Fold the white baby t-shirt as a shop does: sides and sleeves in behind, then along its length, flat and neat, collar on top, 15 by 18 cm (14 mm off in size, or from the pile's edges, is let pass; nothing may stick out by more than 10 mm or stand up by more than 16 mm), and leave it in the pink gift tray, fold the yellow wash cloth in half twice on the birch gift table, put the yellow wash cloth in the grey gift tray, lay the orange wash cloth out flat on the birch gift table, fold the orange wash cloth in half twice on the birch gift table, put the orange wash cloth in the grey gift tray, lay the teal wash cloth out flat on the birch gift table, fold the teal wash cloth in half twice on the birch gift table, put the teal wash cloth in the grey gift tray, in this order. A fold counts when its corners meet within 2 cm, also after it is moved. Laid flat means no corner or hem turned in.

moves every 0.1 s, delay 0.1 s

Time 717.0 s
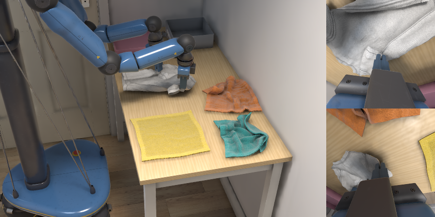C537 R523761640498599514484513402004e448713611 L497765683511599496423511562004e414721698

L505491498496491489500
L505492497496491489500
L505494496496491489500
L505496496495491489500
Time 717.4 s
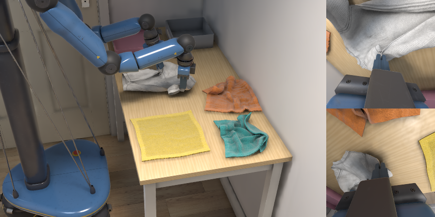C537 R523761640498599514484513402004e448713611 L499761681528596493418527550004e408724699

L506497496495492489500
L506497496495492489500
L506497495495491489500
L506497494495491490500
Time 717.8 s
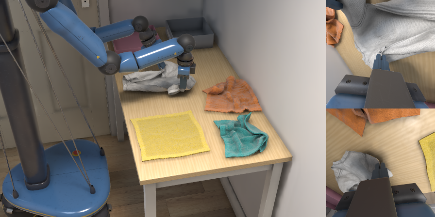C537 R523761640498599514484513402004e448713611 L502760680544589491418544536004e401726699

L506498494495492490500
L505499495495493491500
L504499496496495493500
L502500497498497495500
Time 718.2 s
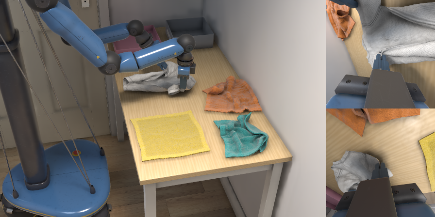C537 R523761640498599514484513402004e448713611 L504759677557582490422557523003e395727700

L501500499499498497500
hold
hold
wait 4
R500500500 L499498501501501502500
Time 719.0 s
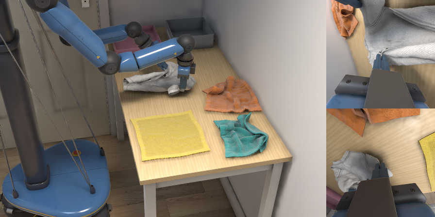C537 R523761640498599514484513402004e448713611 L505759677560579490423561521003e393728700

R500501499 L498496503502503504500
R501501499501500501500 L497494505503505506500
R501501499502500501500 L496494506504506508500
R501501498502500500500 L495494507505508509500
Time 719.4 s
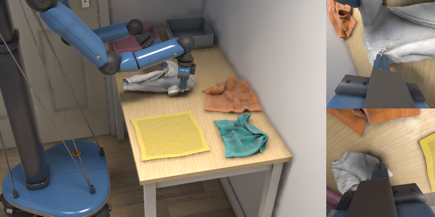C537 R523762640497599514484514402004e448713611 L504758678555583490421556526003e396727700

R500502498502500500500 L495493509505509510500
R501502498503500500500 L495494510505508511500
R501502498 L495495510506508511500
R501502498502500501500 L495496510506509511500
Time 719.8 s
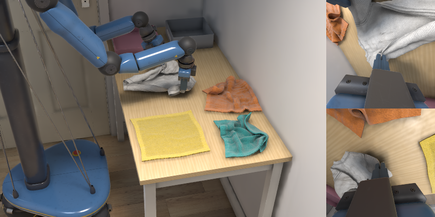C537 R524763639497598518484518403004e449713610 L502755682539592491418539541004e405725699

R500502498502500501500 L495497510505509510500
R501502498502500500500 L494498510504509510500
R501502498502499500500 L494499511503510509500
R500502498503499501500 L494500512501512507500
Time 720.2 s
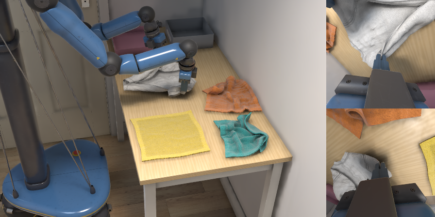C537 R524764638496598521484520403004e449713609 L500754686525596494419525553003e410723700

R501502498 L494501512499513505500
R501502498502500500500 L494503513499513504500
R501501498502500500500 L494504513498514504500
R500502498502500500500 L494504513498514504500
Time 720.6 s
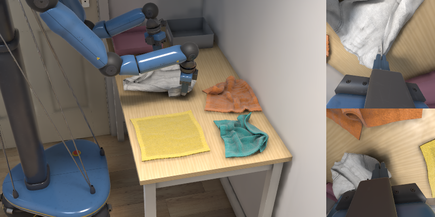C537 R525765637495597525484524404004e449713608 L497755692514598489431518570003e413722703

R501502498502500500500 L495504513498513504500
R501502498502500501500 L495505512498514504500
R501501498503500501500 L496506512497513503500
R501502498 L497508512495512500500
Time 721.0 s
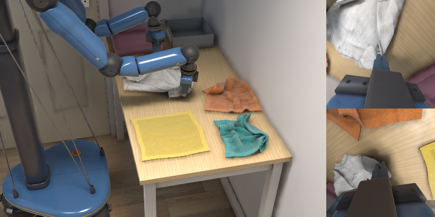C537 R525766637494596527484526405004e450712607 L495757697507598484444517581003e415721705

R501502498502500500500 L498509511492511496500
R500501499502500500500 L497511510491510495500
R500501498502500500500 L497513509491509495500
R501502498502500501500 L498513508491509495500
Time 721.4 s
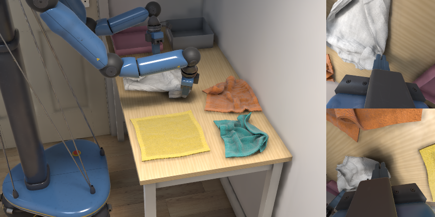C537 R526766636494595530484529406004e450712606 L494761702506596472459528587003e413722708

R501502498502500501500 L499513507492508495500
L499511506494506496500
R500501499501500500500 L499507504496504498500
L499503502
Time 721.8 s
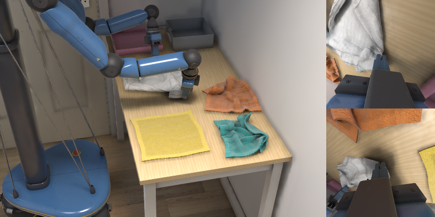C537 R526767635493594533484531406004e451712605 L493767705508591460472540587003e411722711

hold
hold
hold
L499501502
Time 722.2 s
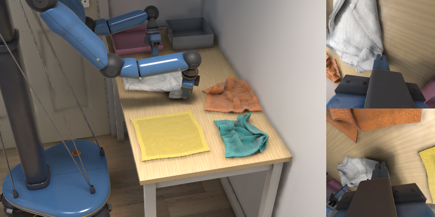C537 R526768635493594533484532407004e451712605 L493767706508591459473542587003e411722712

L499502505500499500500
L499503507500498501500
L499503508500497501500
L499502508500497501500
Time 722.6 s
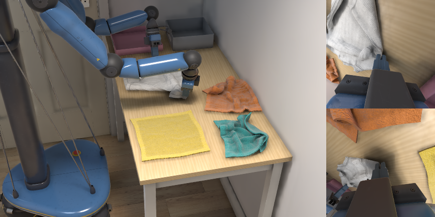C537 R526768635493594533484532407004e451712605 L493769708508591459471542586003e411722712

L499502506
L500501503
hold
hold
hold
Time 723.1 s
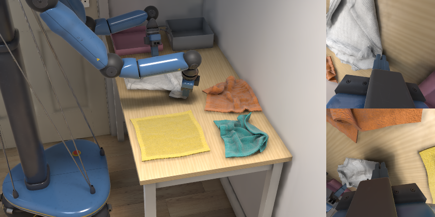C537 R526768635493594534484532407004e451712605 L493769710508591459469542586003e411722713

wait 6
L499499501500500500526
hold
L500500500
L500500500
hold
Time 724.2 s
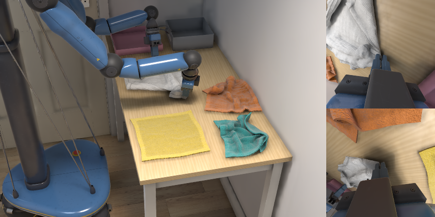C537 R526768635493594533484532407004e451712605 L493769710508591459469542586015e411722713

hold
hold
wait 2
L500498501500498501500
L499496504500496502500
